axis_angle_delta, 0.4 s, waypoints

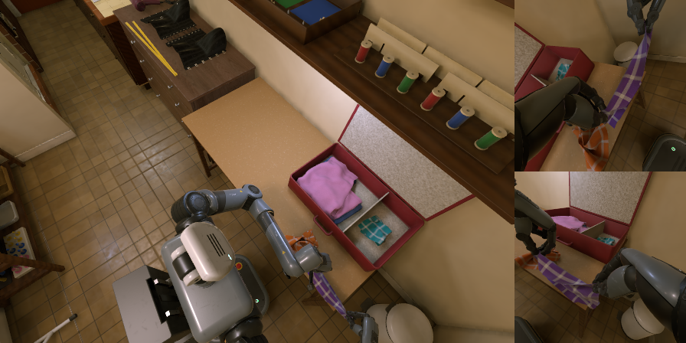R 411 -343 155, -9 44 -89, 95 29 5, 0, tips 18 42 124, 24 52 125, 6 43 123, -14 43 56. L 399 -142 139, -22 9 -97, -89 40 24, 0, tips 17 -40 124, 25 -58 123, 6 -49 125, -14 -43 56. Base. Camera 132 -132 1218, 24 40 -88, 86 -51 0

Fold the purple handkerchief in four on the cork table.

right position: -1.1 -0.4 2.5; rotation: 0.13 0.98 0.16 8.1; thumb: 0.4 3.5 -1.9; index: -0.2 -2.1 -1.0; middle: 0.0 -1.2 -0.8; ring: 0.0 0.0 0.0
left position: -2.0 -0.3 2.1; rotation: 0.44 0.90 0.02 3.1; thumb: 0.4 -3.4 -1.8; index: -0.1 1.2 -0.5; middle: 0.0 1.8 -1.1; ring: 0.0 0.0 0.0
base: 0.0 0.0 0.0
